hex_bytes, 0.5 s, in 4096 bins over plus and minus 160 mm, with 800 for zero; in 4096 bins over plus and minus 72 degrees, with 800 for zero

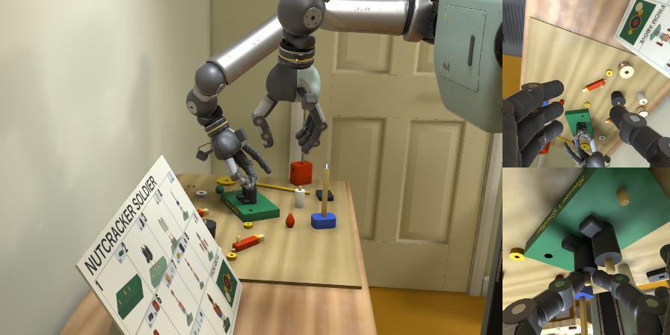R 5 508 1373, 52 84 -15, 34 -4 94, 6, tips 0 -10 144, 23 78 145, 0 14 147, -23 78 145. L 68 288 1009, -5 97 24, -99 -1 -17, 45, tips 0 33 145, 23 -30 146, 0 -30 146, -23 -30 146. Base. Camera 590, 1 32 95, 100 -2 0

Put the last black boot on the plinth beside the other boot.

7B37ED780806802816D8A80070F84E80091174E80092987F80091274F800800800800800800A48800800800800800800800800800800800800800800800
